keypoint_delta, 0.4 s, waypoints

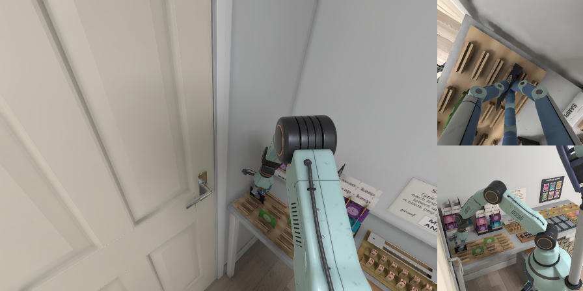R 197 681 622, -8 98 17, 74 -6 67, 4, tips 0 -11 147, 8 5 147, -8 5 147. Base. Camera 744, 0 55 84, 100 0 0

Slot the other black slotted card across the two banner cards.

R515432497488501485502500506t500524484i473484476m528483477
